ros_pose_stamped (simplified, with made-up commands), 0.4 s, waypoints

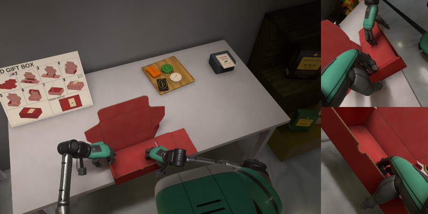R 454 -116 13, 4 1 -100, 98 20 5, 93, tips 16 -8 124, 20 96 125, 4 104 124, -12 95 122, -28 96 106. L 553 81 95, 1 -2 -100, 19 98 -2, 28, tips 15 -24 124, 21 -67 124, 4 -67 124, -12 -69 122, -27 -72 109. Base. Camera -18 216 1174, 50 -37 -78, -59 -81 1
right_pose: {position: {x: 0.4543, y: -0.1161, z: 0.0133}, orientation: {x: 0.632, y: 0.774, z: 0.019, w: 0.013}}
right_gripper: {position: 0.0929}
right_thumb: {thumb_x: 0.0158, thumb_y: -0.0078, thumb_z: 0.1244}
right_index: {index_x: 0.0204, index_y: 0.0963, index_z: 0.1250}
right_middle: {middle_x: 0.0037, middle_y: 0.1038, middle_z: 0.1239}
right_ring: {ring_x: -0.0124, ring_y: 0.0948, ring_z: 0.1219}
right_little: {little_x: -0.0278, little_y: 0.0962, little_z: 0.1065}
left_pose: {position: {x: 0.5526, y: 0.0805, z: 0.0946}, orientation: {x: 0.094, y: 0.995, z: -0.008, w: 0.006}}
left_gripper: {position: 0.0275}
left_thumb: {thumb_x: 0.0149, thumb_y: -0.0244, thumb_z: 0.1245}
left_index: {index_x: 0.0212, index_y: -0.0666, index_z: 0.1238}
left_middle: {middle_x: 0.0042, middle_y: -0.0672, middle_z: 0.1244}
left_ring: {ring_x: -0.0122, ring_y: -0.0695, ring_z: 0.1218}
left_little: {little_x: -0.0272, little_y: -0.0715, little_z: 0.1088}
base: {forward: 0.0000, left: 0.0000, turn_left: 0.000}

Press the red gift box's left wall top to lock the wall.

right_pose: {position: {x: 0.4541, y: -0.1174, z: -0.0025}, orientation: {x: 0.631, y: 0.776, z: -0.003, w: -0.005}}
right_gripper: {position: 0.0920}
right_thumb: {thumb_x: 0.0150, thumb_y: -0.0075, thumb_z: 0.1246}
right_index: {index_x: 0.0212, index_y: 0.0968, index_z: 0.1260}
right_middle: {middle_x: 0.0043, middle_y: 0.1014, middle_z: 0.1250}
right_ring: {ring_x: -0.0125, ring_y: 0.0950, ring_z: 0.1219}
right_little: {little_x: -0.0277, little_y: 0.0965, little_z: 0.1068}
left_pose: {position: {x: 0.5557, y: 0.0825, z: 0.0726}, orientation: {x: 0.094, y: 0.996, z: -0.002, w: 0.000}}
left_gripper: {position: 0.0315}
left_thumb: {thumb_x: 0.0147, thumb_y: -0.0245, thumb_z: 0.1245}
left_index: {index_x: 0.0203, index_y: -0.0715, index_z: 0.1267}
left_middle: {middle_x: 0.0042, middle_y: -0.0710, middle_z: 0.1261}
left_ring: {ring_x: -0.0122, ring_y: -0.0700, ring_z: 0.1217}
left_little: {little_x: -0.0277, little_y: -0.0717, little_z: 0.1088}
